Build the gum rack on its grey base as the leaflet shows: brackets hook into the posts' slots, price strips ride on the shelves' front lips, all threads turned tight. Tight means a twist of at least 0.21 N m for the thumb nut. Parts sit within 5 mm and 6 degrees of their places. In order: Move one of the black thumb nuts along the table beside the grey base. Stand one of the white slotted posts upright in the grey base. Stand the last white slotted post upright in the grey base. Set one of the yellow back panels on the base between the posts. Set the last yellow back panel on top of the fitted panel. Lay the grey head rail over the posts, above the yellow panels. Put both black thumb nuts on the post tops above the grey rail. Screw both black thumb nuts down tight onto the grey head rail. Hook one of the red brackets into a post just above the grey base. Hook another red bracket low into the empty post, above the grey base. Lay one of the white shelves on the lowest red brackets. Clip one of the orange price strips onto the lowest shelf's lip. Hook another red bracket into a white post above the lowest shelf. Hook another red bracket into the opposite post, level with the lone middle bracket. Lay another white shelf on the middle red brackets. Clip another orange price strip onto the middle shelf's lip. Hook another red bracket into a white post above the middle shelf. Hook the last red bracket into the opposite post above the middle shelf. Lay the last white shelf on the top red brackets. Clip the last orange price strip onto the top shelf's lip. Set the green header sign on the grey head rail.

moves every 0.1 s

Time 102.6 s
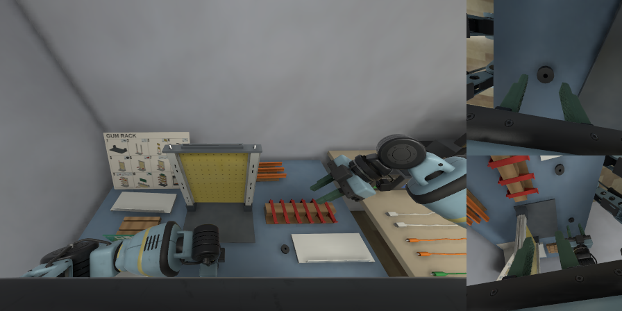C545 R562605315448585503502504400033e636577253 L481667283499600499501501600050e406611270 E500543

L499510502500508500500
L499514501501507500500
L500517501501504500500
L500518500500502500500
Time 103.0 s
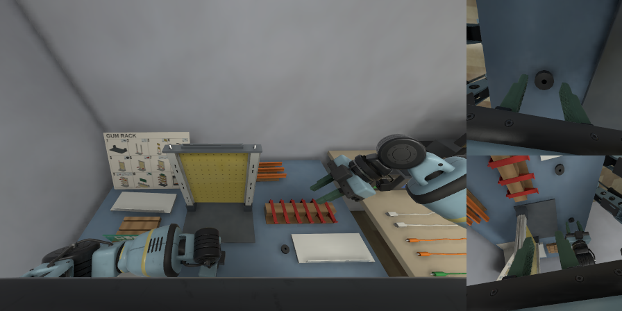C545 R562605315448585503502504400033e636577253 L481674284499600500510500600050e406611270 E500543

L500515500
L500511500
hold
hold
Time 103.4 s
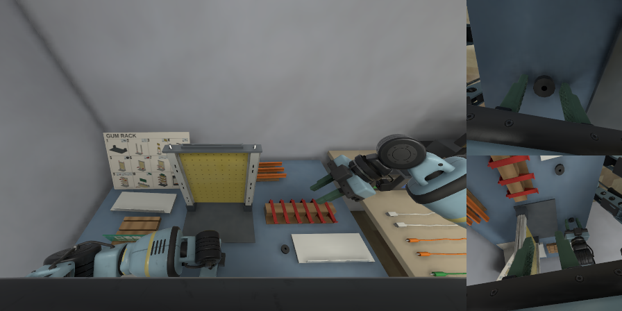C545 R562605315448585503502504400033e636577253 L481678284499600500510500599050e407612268 E500543

L500500500
hold
R500501500500500500517 L500500500500500500460
L500500500500500500460
R500500500 L500500500500500500460
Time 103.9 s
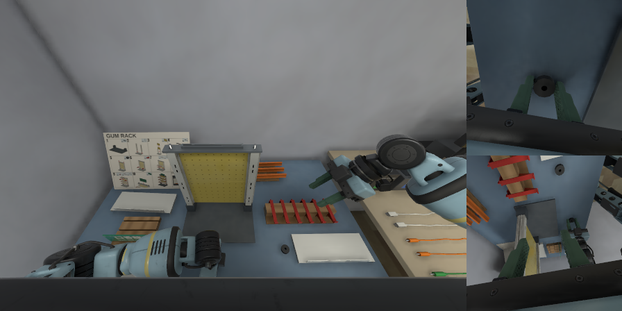C545 R562605315448585503502504400050e636577253 L481678284499600500510500599030e407612268 E500543

L500500500500500500467
R500502499 L500498500
R498512496501497497500 L500489500
R496523493503493494500 L498479500
